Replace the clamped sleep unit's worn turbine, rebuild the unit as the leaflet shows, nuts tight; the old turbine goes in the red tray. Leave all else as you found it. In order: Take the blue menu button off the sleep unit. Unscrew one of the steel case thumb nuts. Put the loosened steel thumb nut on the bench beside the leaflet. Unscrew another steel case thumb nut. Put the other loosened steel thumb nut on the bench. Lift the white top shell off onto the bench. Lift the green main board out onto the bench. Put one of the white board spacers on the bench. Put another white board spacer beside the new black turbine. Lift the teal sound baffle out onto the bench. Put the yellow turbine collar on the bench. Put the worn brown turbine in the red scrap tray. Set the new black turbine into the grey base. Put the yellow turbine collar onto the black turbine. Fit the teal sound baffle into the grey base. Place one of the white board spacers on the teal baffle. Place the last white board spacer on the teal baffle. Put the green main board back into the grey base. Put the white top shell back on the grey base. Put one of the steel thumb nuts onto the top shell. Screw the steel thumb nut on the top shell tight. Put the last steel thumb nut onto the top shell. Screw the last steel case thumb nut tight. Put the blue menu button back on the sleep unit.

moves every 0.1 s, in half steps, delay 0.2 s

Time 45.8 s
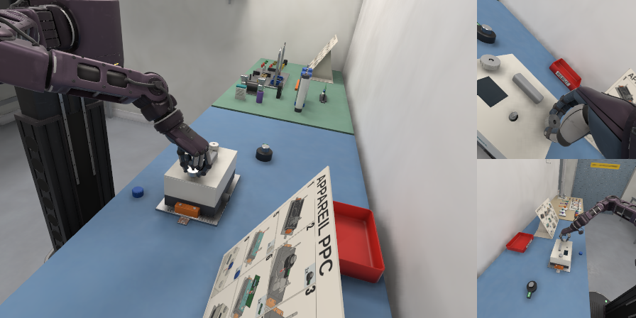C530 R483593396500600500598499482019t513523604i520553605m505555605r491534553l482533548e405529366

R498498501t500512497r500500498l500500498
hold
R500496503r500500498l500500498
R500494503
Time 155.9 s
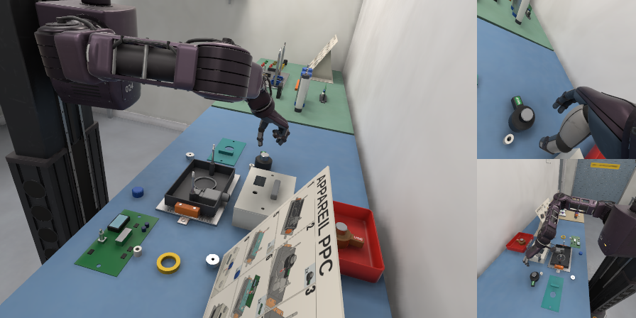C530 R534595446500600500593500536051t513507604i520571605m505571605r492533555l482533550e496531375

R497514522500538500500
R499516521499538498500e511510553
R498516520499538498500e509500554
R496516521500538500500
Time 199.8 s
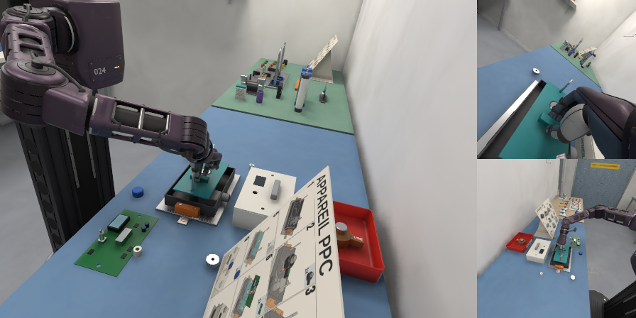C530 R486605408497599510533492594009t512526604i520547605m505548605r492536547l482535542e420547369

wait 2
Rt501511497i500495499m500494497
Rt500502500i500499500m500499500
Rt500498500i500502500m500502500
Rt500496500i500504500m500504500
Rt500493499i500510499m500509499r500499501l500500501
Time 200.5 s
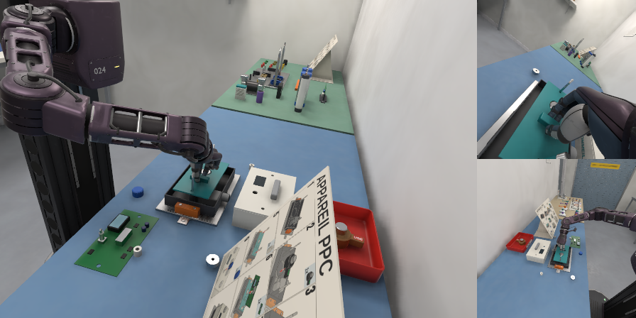C530 R486605408497599510533492594011t512525605i520548606m505549606r492536547l482535542e419550369

Rt501484499i499518499m500518499r500498503
Rt501482499i499515500m500514500r500498505l500499503
Rt501484499i500509500l501498505
Rt500490499
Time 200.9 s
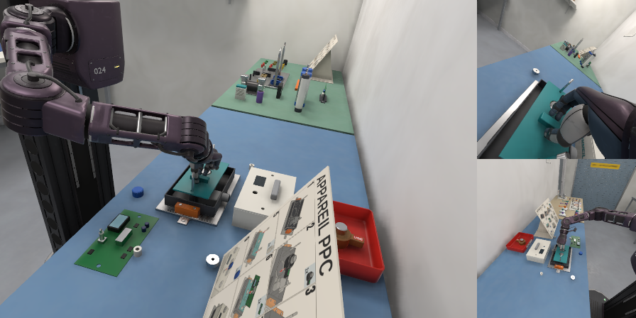C530 R486605408497599510534492594033t513516604i520561605m505561605r492534549l481535543e419550369

Rr500500502l500500503
Rt499497500l500500501
Rt499499501r500500502l500500501
Rt499501501l500499502
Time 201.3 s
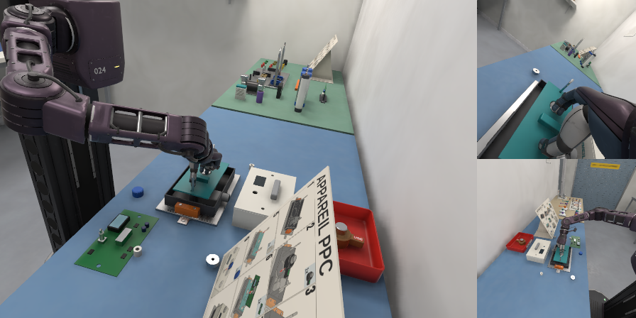C530 R486605408497600509533492594049t513505603i520566605m505566605r492534553l482533548e419550369

Rt499502501r500500502l500500501
Rt500503500l500500501
Rt500503500
Rt500504500
hold
R500500503502498499500t499504500
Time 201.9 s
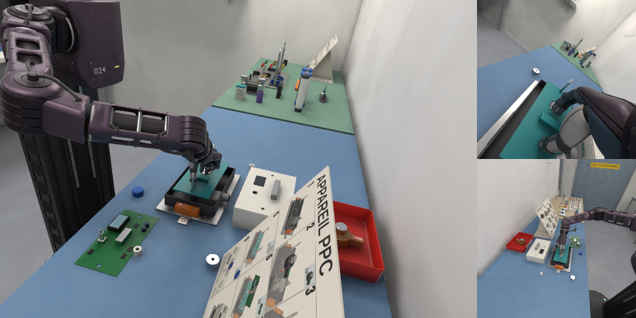C530 R486605408497600509534493594045t513508604i520566605m505566605r492534555l482533550e419550369

hold
R500500503t499503500
Rt500503500
R500494503
R500482503t500502500
R500466503t500502500
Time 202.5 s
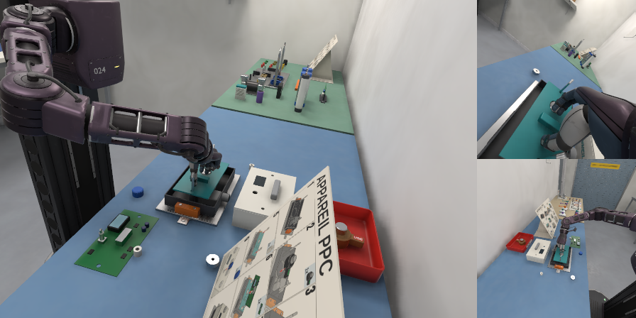C530 R486605408497599510533492594042t512512604i520566605m505566605r492534555l482533550e419550369

R498452501t500501500
R503448508498506501500
R516454523498516501500
R531472539497530500500
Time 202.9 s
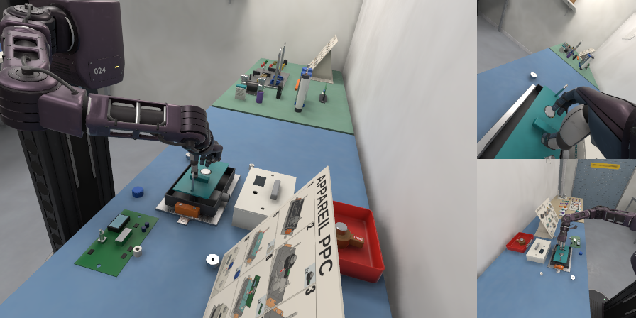C530 R486597408497599510534492594041t513513604i520566605m505566605r492534555l482533550e419546368

R541490552496546501500
R547504557496558501500
R551510562496564501500
R551516562496564501500
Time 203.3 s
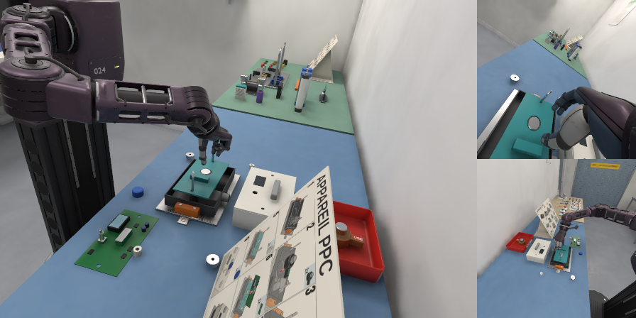C530 R494594416498600507559495580041t513513604i520566605m505566605r492534555l482533550e422542369

R551518565496564501500e555466538
R549520563496564501500
R551522562497564500500
R554526562497564500500
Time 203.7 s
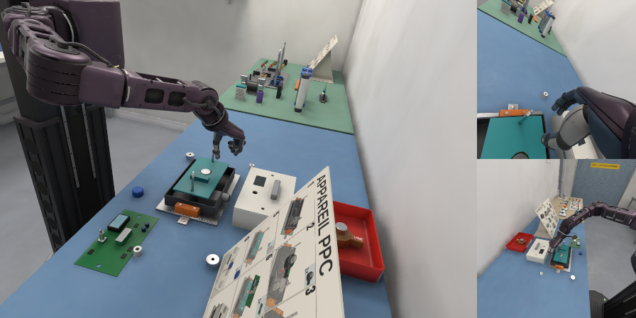C530 R504597428499600505588498548041t513513604i520566605m505566605r492534555l482533550e433537376

R554526562496566501500
R554530562496566501500e565532586
R553534560494566499500e566530601
R547538557493558501500
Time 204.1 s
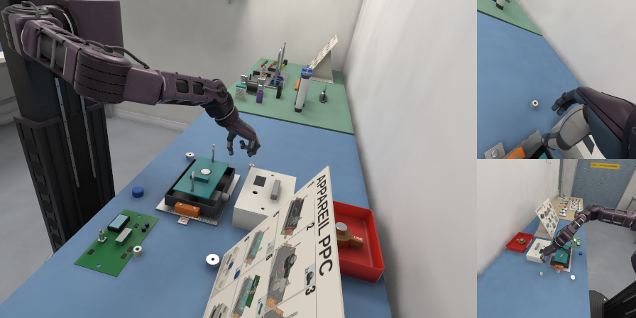C530 R515603440500600503600500506041t513513604i520566605m505566605r492534555l482533550e445542390

R536536546496542501500
R523532530497526500500
R510520513
R502508503
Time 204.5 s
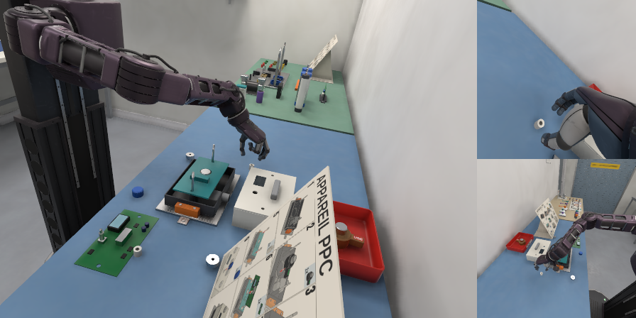C530 R523610449500600501597500476041t513513604i520566605m505566605r492534555l482533550e454548407

hold
R500500503
hold
R498500501500502500500
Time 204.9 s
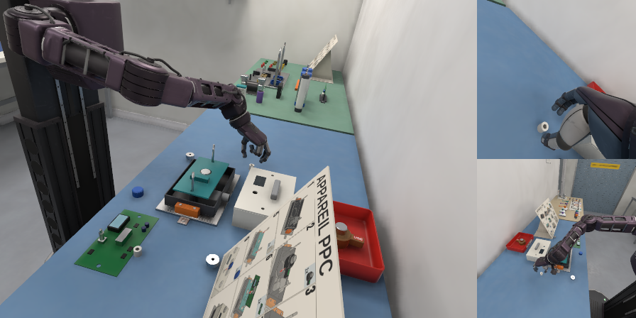C530 R524611449500600500597500475041t513513604i520566605m505566605r492534555l482533550e454549409

hold
R498498501
Rt500503500i500496500m500496500
R497506502t500505500i500495500m500495500
R497518502i500495500m500495500
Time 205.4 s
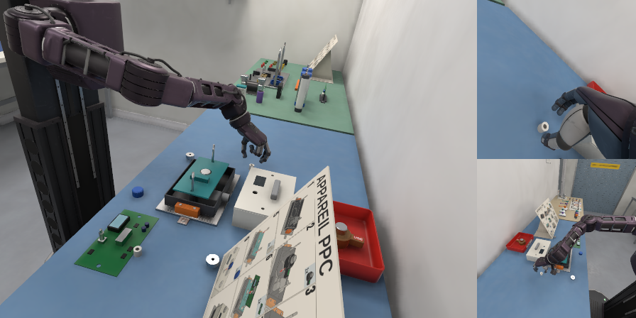C530 R524611449500600500596500474041t513513604i520566605m505566605r492534555l482533550e454549409

R498526501t500504500i500495500m500495500
R498526501t500504500i500495500m500495500
R498526501t500504500i500495500m500495500
R497526502t500504500i500495500m500495500
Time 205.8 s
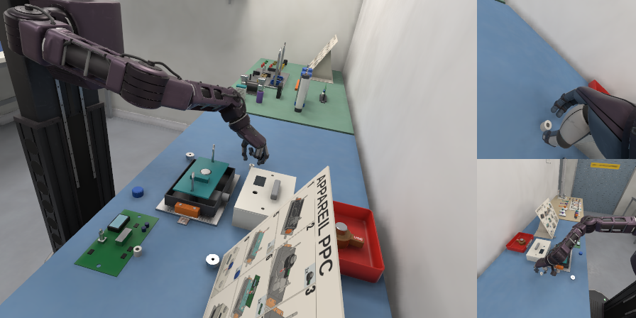C530 R524615449500600500596500474029t513518605i520560605m505560605r492534555l482533550e454551409

R498516501t500504500i500495500m500495500
R498506501t500505500i500495500m500495500
Ri500495500m500495500
Rt500505500i500495500m500495500
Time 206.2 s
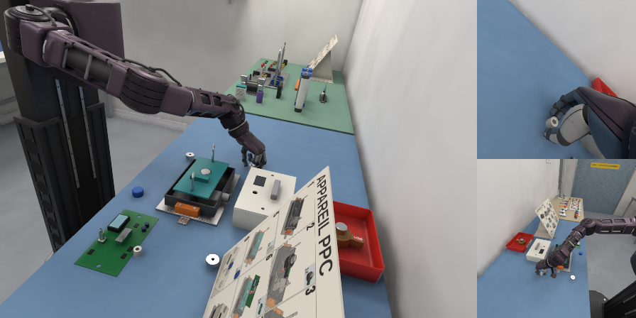C530 R523619449500600500596500474019t513522605i520554605m505554605r492534555l482533550e453554410

Rt500505500i500495500m500495500
Rt500501500i500494500
Rt500503499i500498499m500498499
Rt500510497i499496498m500495497r500500499
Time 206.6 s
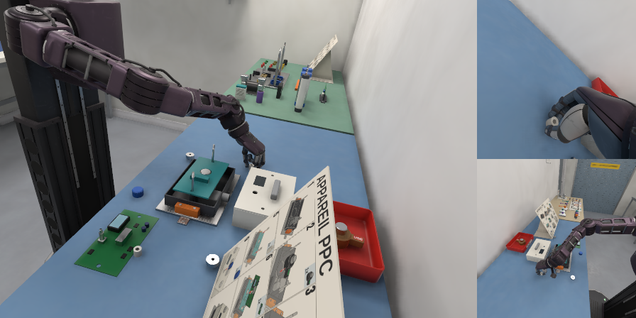C530 R523619449500600500596500474010t513526605i520548606m505549606r492534555l482533550e453554410

Rt501518494i498495497m500493496r500500497l501500498
Rt501515495i498495498m500494497
R498484501
R496466501t501513496m499493497r500500498l500500498
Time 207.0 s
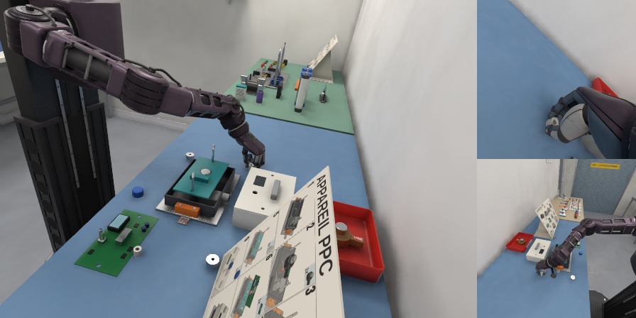C530 R523619449500600500596500474008t513527604i520547605m506549605r492534553l482533549e453554410

R482448494r500500498e499460473
R465438482e490456455
R445430469498500501500i499494498r500500498l501501498e478448433
R432426462t501515495i499493498m499491496r500500498e468446423
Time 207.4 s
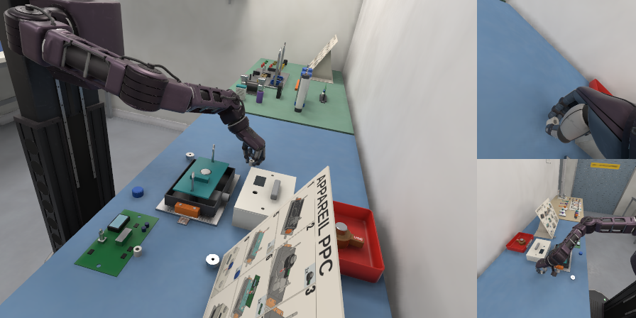C530 R521612448500600500596500474008t513528604i520547605m505549605r492534551l482533547e453548405

R424426458t501517494i499493497r500500498e465426426
R420426456t502518494i499492497m500490496r499501498l500500498
R418434457t501517494m500490495e456408443
R422442459i498494498e453402453
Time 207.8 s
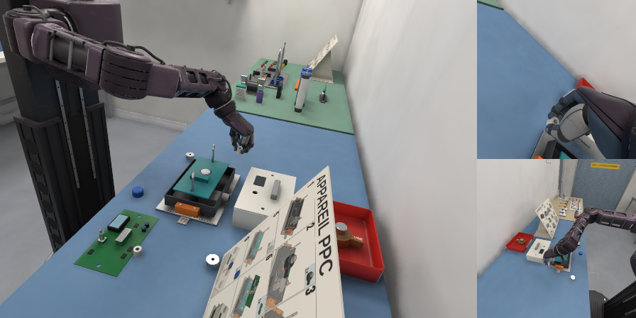C530 R508597440501600500597499474006t513529604i520546605m504549606r492534549l483534545e446535391

R440466468e462432464
R458494479r500501499l500501499e474474477
R480508490t500514495i499495498e489496489
R493506498t500511496i499496498m500492496e495504494
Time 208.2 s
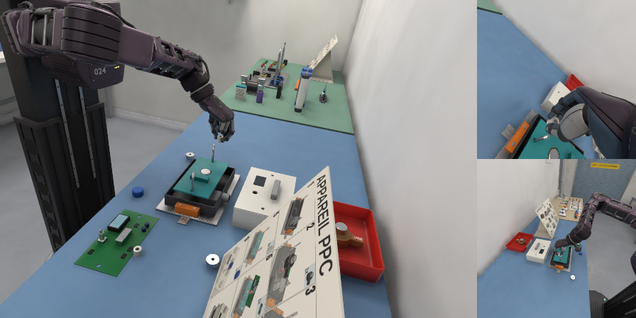C530 R494588433501600500597499474006t513529604i520546605m504549606r491534548l482534544e438522383

Rr500501500e500500500
hold
hold
R501506504
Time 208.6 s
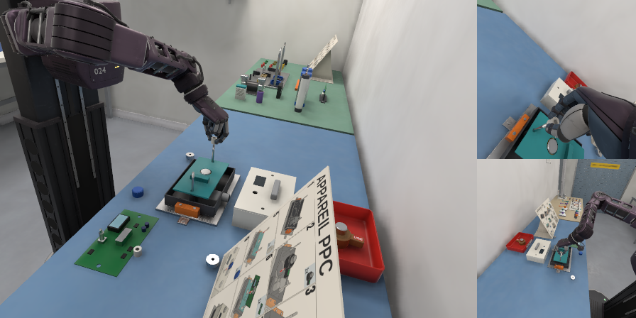C530 R493590432500600500597500474007t513528604i520546605m504549605r492535547l482535543e438522383

R501512504
R499514506
R501512504
R500510503
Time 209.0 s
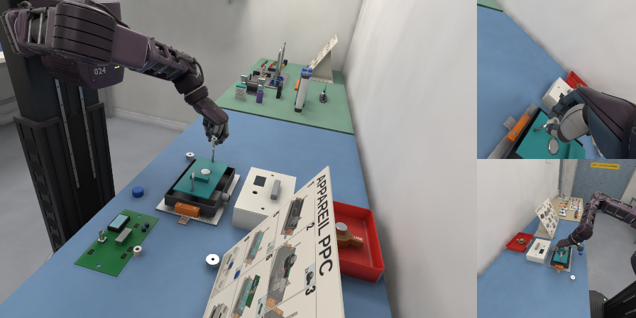C530 R493591432500600500597500474007t513528604i519546605m504549605r492536547l482535543e438524383

R500510503t499512496i500497499
hold
hold
hold
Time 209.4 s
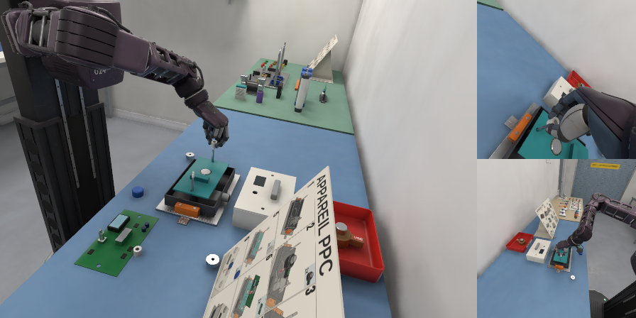C530 R493593432500600500597500474007t513528604i520546605m504549605r492536547l482535543e439525383

R498518501
R498536501
R500550503
R500548503
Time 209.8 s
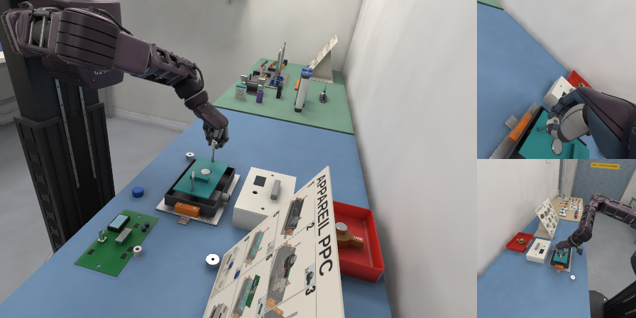C530 R493595432500600500597500474007t513528604i520546605m504549605r492536547l482535543e439528383

R500540503
R500526503
R500512503
hold
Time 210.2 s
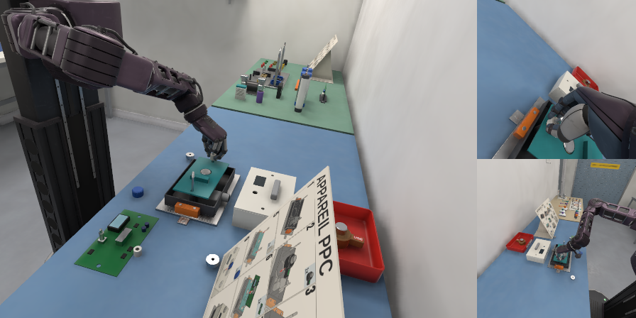C530 R493604432500600500597500474007t513528604i520546605m504549605r492536547l482535543e440534384

hold
Rt499509497m500493497
Rt500503499i500499500m500498499
Rt500499500i500501500m500501500
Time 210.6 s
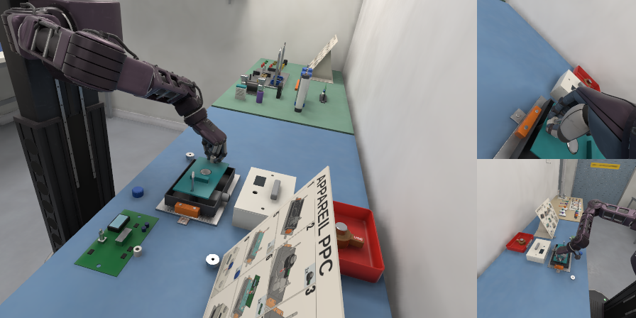C530 R493605432500600500597500474007t513528604i520546605m504549605r492536547l482535543e440534384

Rt500497500i500504500m500503500
Rt500495500i500506500m500505500
Rt500483500i501520500m500517500r500500501l500500502
Rt500487500i500517500r500498505l500499503
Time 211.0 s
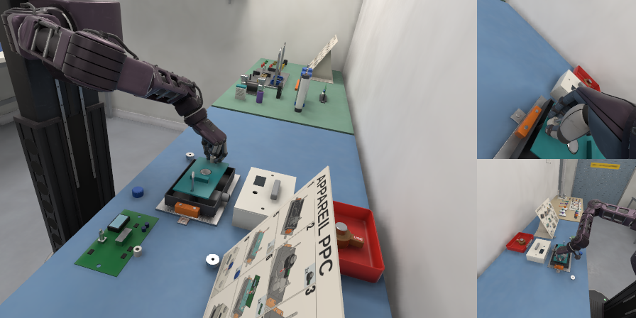C530 R493605432500600500597500474013t513525604i520549605m504552605r492536547l482535543e440534384

Rm501511500r500499504l501498505
Ri499504500m501503500l500499503
Rr500500502
Rl500500501
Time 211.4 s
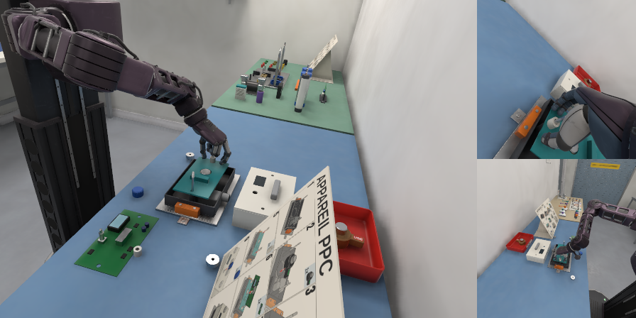C530 R493605432500600500597500474042t513512604i520566605m505567606r492535551l482533547e440534384

Rr500500502
R500498503l500500501
R500488503r500500502l500500501e500484500
R498474501l500500501
R493464498500498500500
R487460487500496500500r500500501l501500501
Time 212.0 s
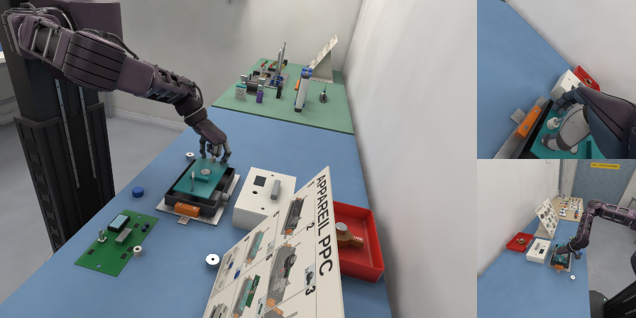C530 R493604432500600500597500474042t513512604i520566605m505567606r492534554l482533548e440532384

R470462465500484500500
R456468443500470500500
R442478426500460500500e398470425
R439484416500454500500
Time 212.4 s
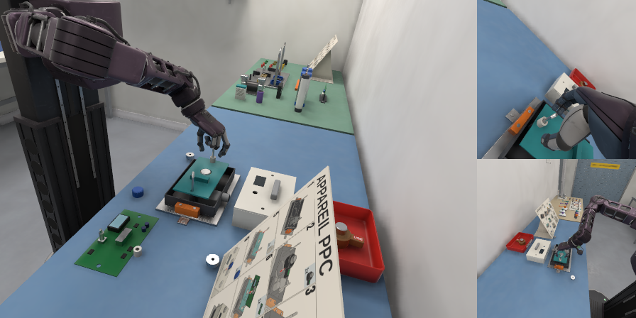C530 R489597427500600500598500481042t513512604i520566605m505567606r492534555l482533549e431526375

R440488410501452502500
R444490409501452502500e374494449
R450492410498454501500e385504463
R454496409498454501500e399506475
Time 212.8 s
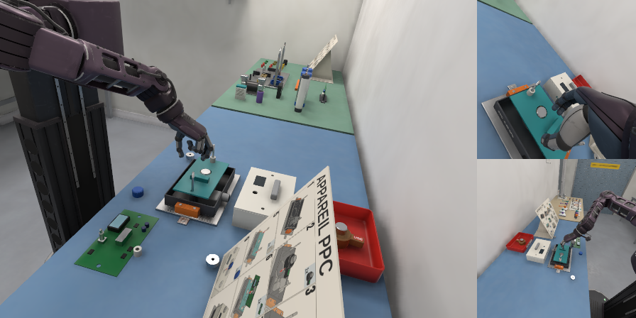C530 R477594410500600500599500512042t513512604i520566605m505567606r492534555l482533550e407522363

R462498410500454500500e415516483
R467500412499456498500e432536487
R468502411499454498500e444546490
R468506403498452501500
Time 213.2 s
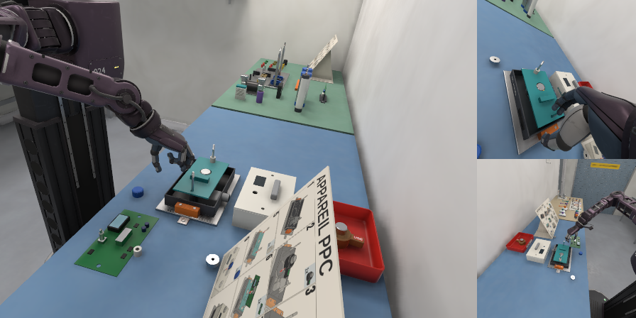C530 R469593391500600500591500542042t513512604i520566605m505567606r492534555l482533550e389526359

R471508398500450500500
R475512397500450500500
R483516407500456500500
R488524423499466498500
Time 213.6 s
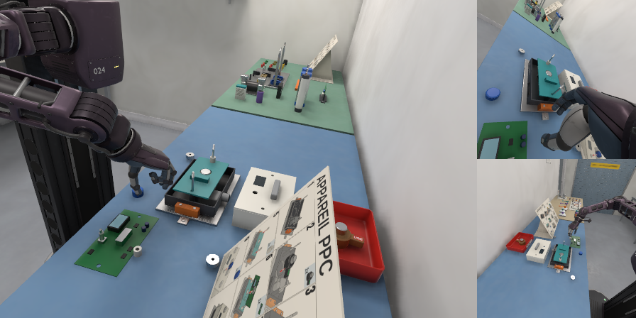C530 R462594371500600500573500568042t513512604i520566605m505567606r492534555l482533550e385533358

R492538448497478500500
R496556475
R499562496e522520503
R501556502
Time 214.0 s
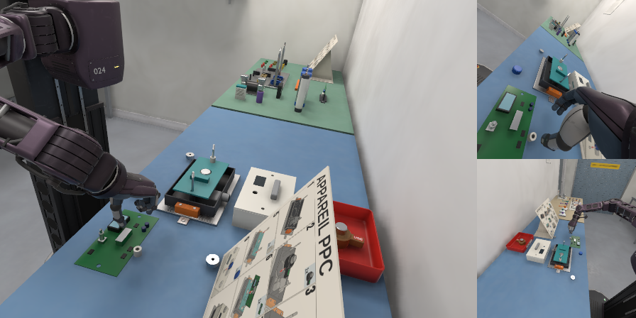C530 R460600357500600500557500582042t513512604i520566605m505567606r492534555l482533550e391538358

R500538503
R498520501500500500500
R500508503
R500502503
